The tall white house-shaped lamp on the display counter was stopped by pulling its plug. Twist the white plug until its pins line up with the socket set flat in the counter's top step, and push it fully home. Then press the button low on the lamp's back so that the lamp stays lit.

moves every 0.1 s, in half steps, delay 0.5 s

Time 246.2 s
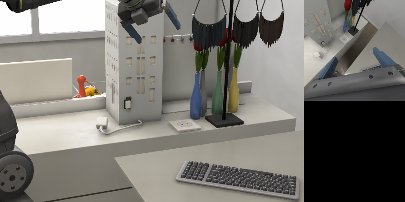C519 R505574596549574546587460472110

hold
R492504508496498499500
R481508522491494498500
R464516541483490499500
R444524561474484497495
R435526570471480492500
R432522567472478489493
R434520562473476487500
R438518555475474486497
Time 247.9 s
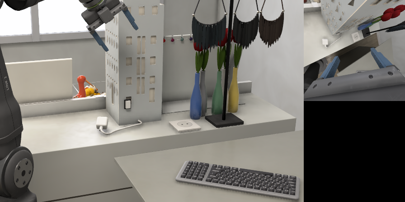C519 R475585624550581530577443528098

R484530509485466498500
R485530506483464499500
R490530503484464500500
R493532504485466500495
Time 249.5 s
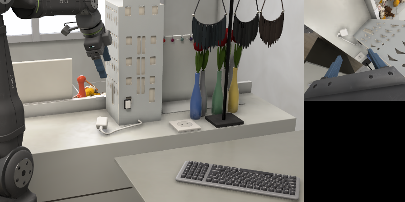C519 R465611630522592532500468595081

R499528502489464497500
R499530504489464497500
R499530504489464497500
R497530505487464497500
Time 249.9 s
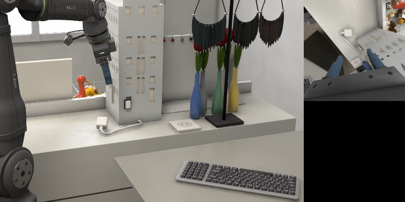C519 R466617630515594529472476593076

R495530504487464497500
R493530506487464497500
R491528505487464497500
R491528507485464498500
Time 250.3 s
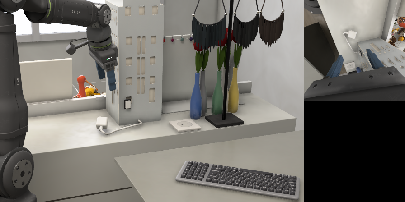C519 R466623631510596524448484584073

R491530505485464498500
R491530507487464497500
R491528505487464499500
R491528505487466499500
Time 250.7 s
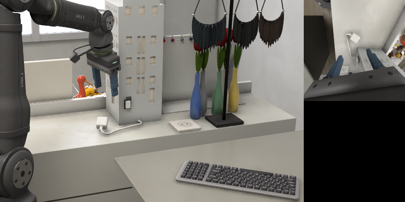C519 R465629632506598517427493568073

R491530505488464501500
R491530505488464501500
R493528504490466503500
R494524502492468502500
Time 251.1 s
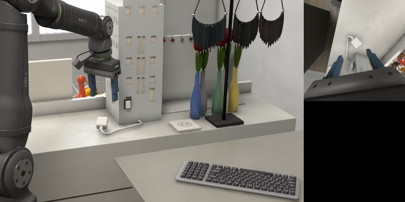C519 R463636633504600508411500546073

R496520501495474504500
R497514503497482503500
R499508502501490502500
R500502500500496500500
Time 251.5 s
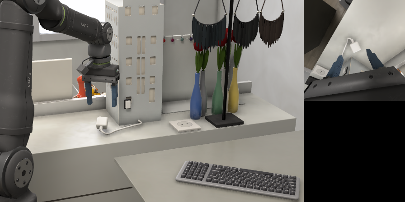C519 R461642634502600500402502522073

hold
hold
hold
R501514502502500499480
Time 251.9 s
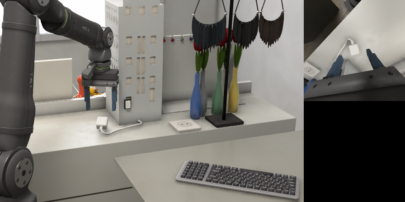C519 R460645634501600498400501507073

R502528501
R504540499502500499500
R504542499
R502540499502500499500
R500534500
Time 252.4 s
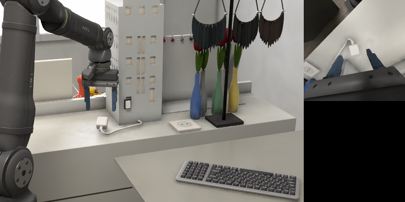C519 R460645634501600498400501507073

R500522500
R501514502
R500506500
hold
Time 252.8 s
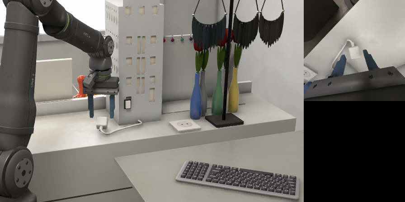C519 R461654634501600499400501507053

R500500500500500500460
R500500500500500500460
R500500500500500500460
hold
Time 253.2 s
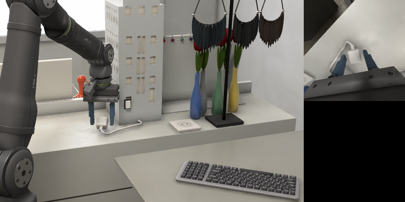C519 R461658634501600500400501507053

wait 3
R500500500500500500460
R500500500500500500490
R500500500500500500490
R500500500500500500490
hold
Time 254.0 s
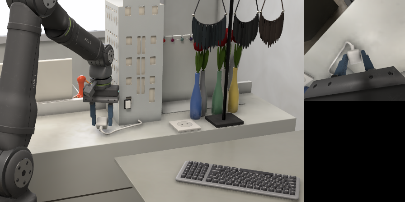C519 R461658634501600500400501507035

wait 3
R501486498
R503474495499496498500
R512470484498484492500
R520474476494472487500
R524478468493466483500
R527484470493466481500
R529488471494466479500
R532494474492466479500
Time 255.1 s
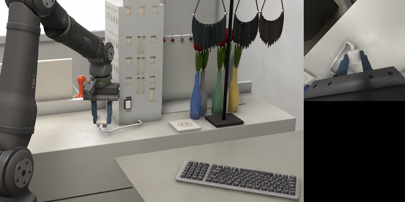C519 R462655633502600499400502504034

R533496476492466479500
R535498478492466479500
R536498480492466479500
R537498483492466479500
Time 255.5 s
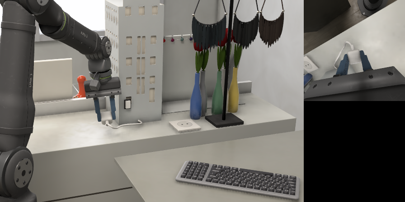C519 R467651627515599497403514480034

R537500485493466481500
R538500487493466481500
R539500491492466479500
R538500494492468479500
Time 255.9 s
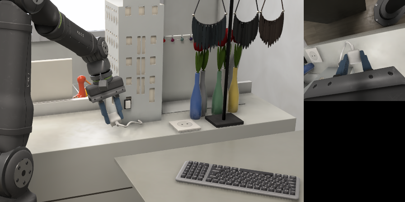C519 R474650622530595497414526456034

R538500496493466481500
R538500496491466482500
R537498498491466482500
R535500500491466482500
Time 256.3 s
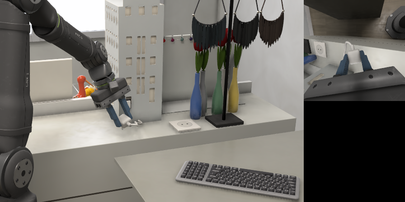C519 R482650619544590500432533435035

R534500503493466481500
R535500505493466483500
R531500506491466484500
R531500508491464484500
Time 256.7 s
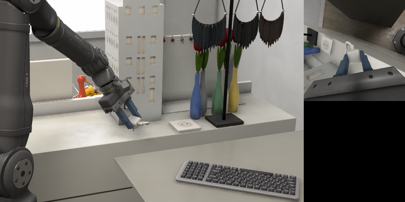C519 R490650618555583507455536418035

R530500510494464485500
R530500510494464485500
R526500511492464486500
R524498512492464488500
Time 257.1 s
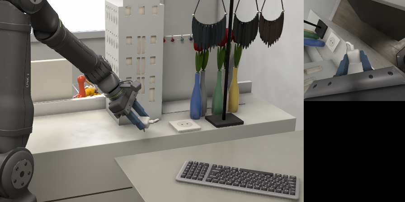C519 R498650618562576517482535408035

R522500512494464487500
R522500512494464487500
R520500513493464490500
R518500514493462490500
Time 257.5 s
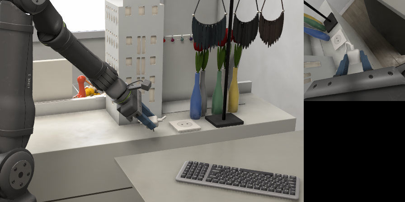C519 R504650621564571530511530405035

R516500514493462491500
R516498514493462491500
R518498512493462491500
R515500510494462493500
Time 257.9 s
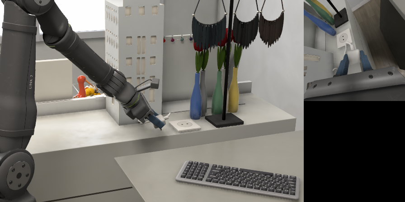C519 R509650623561567543538523410035

R513498509492464494500
R515498508492462494500
R514500506490462494500
R514500504491464496500
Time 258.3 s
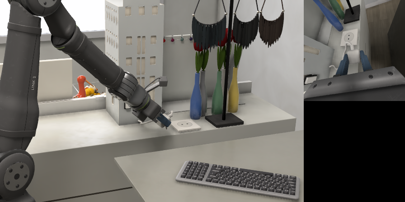C519 R512650626551566555563515424035

R511500503491462496500
R511500503489462497500
R511500503487462497500
R511500501487462497500
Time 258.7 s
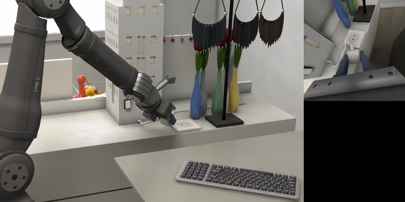C519 R516651628537567564582507444035

R511502501487462497500
R509500502487464497500
R507500504485466500500
R507500504484464500500
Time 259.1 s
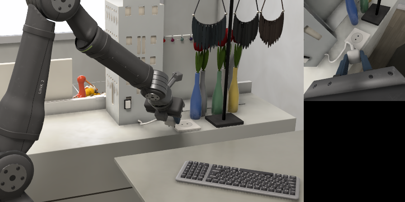C519 R518651629521572566595501468035

R506500507483464499500
R504500507483466499500
R501500510484468500500
R499500511485470500500
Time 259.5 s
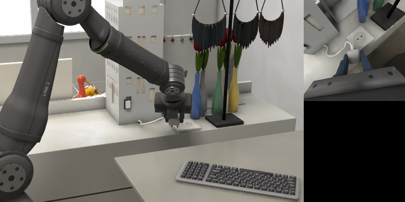C519 R520651629505578562600497495035

R498498509489478499500
R500500506494486500500
hold
hold
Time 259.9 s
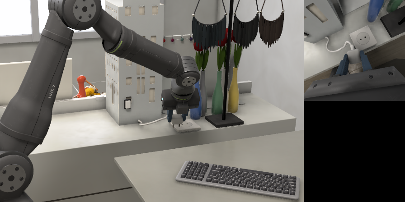C519 R521651630491586551598498521035

hold
hold
hold
R509500516498500501500
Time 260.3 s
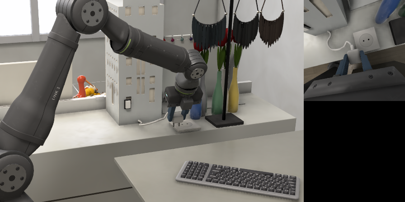C519 R521651632485589543594500534035

R518500534496498499500
R524504549496498499500
R527502553496498499500
R526504549496498499500
R521502538
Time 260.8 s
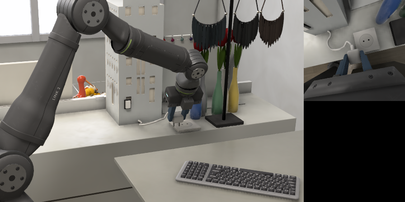C519 R522651633484589543594500534035

R513504523499500498500
R508506512
R504510505
R502514501
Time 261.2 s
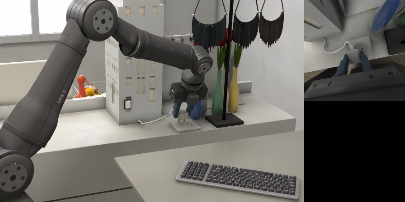C519 R526652642484591539593501536035

R502520499
R500524500
R500528500
R499532498
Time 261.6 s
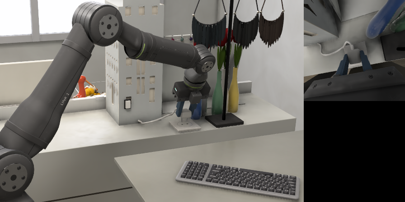C519 R529653647485591538593500536035

R499540498
R499540498
R498538499
R498532499
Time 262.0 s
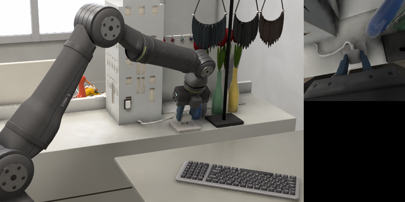C519 R529657647485591539593500536035

hold
hold
R498514499
R498502501
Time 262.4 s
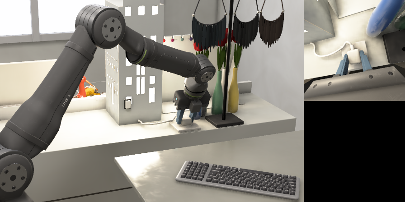C519 R529659647484590541593500536035

R498498501
hold
hold
R498498501496500499522
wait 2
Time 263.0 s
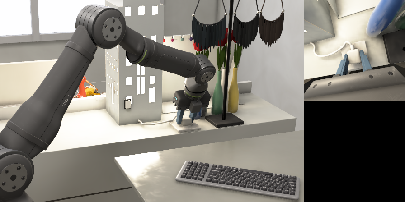C519 R529659647485590540593500536034

hold
hold
R499500498
hold
hold
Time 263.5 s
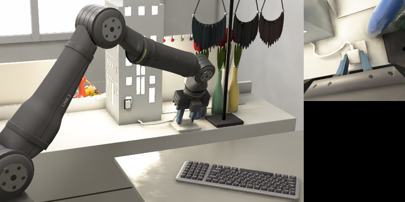C519 R529659647485591539593500536034

R501494496
R506482490
R498468480500500500495
R482454472
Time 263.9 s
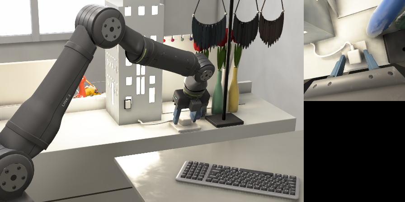C519 R529659647485591538593500536056

R451454472505500503481
R421472485512500505500
R403486494521500509481
R402492498529500513500
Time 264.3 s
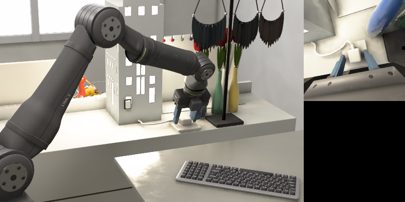C519 R529657645485591538593500536056

R406494497535500513488
R410494498537500514500
R415494499537500513494
R418494498535500513500
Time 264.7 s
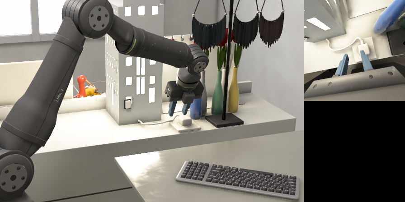C519 R517649641483588544593500536027

R437494499526500511495
R458496499519500507500
R477498500509500504500
R489500499503500503500
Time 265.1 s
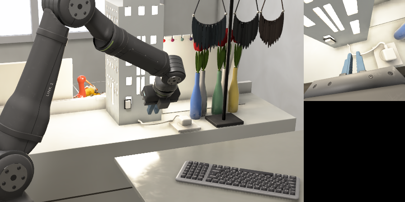C519 R497648640475572564593500536004

R498500501501500502500
R500500500
hold
hold
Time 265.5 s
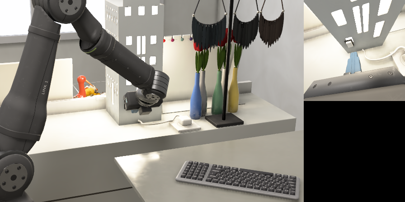C519 R485647640472559576594500535000

R498500507
R494500514
R491500521
R492500523502500499500
R493500521
R494498516
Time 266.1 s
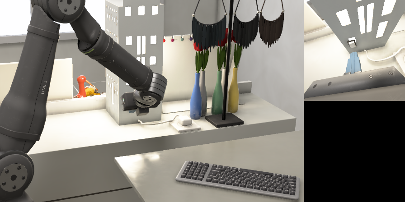C519 R484647640471558576594500535000

R495498512
R496500507
hold
hold
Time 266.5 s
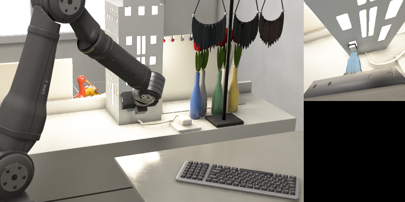C519 R483647644471557577594500535000

R504500491
R507500481
R506500484
hold
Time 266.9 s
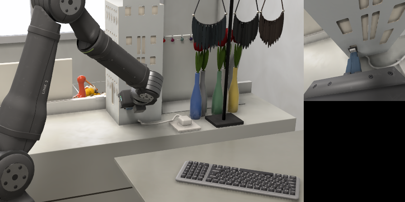C519 R482647646471557577594500535000

hold
R500500500
hold
R498500507
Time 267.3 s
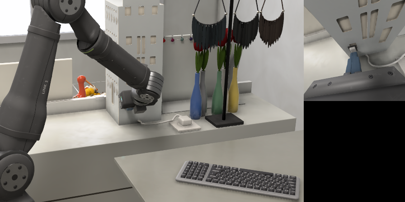C519 R483647644471557577594500535000

R497500513
R496500516
R494500514
R494500510
R499500502
R504500491
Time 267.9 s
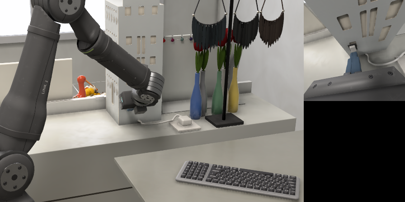C519 R483647645471557577594500535000

R508498477500500500535
R517492456
R523482440500500500540
R525472433500500500540
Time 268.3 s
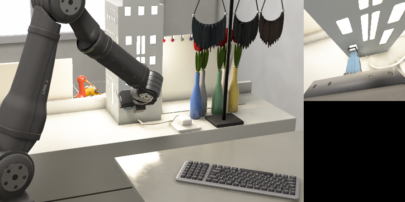C519 R482647647471557577594500535000

R521470440500500500540
R517476456498500501540
R511482472498500501540
R505492488500500500526
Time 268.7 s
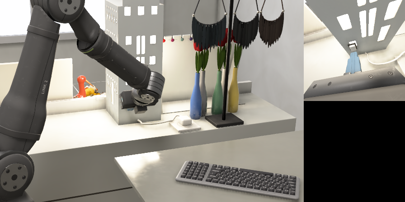C519 R484646640471557577594500535014

hold
hold
hold
hold
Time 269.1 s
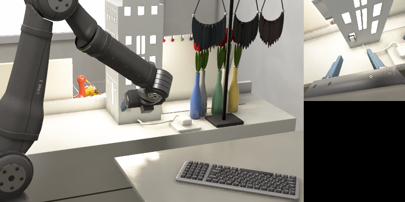C519 R489640629471558577594500535094

hold
hold
hold
hold
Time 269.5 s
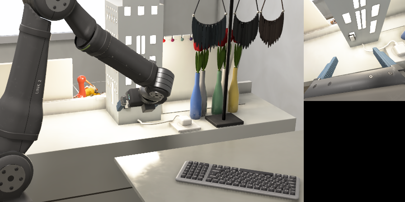C519 R489639628472557577594500535109

hold
hold
hold
hold
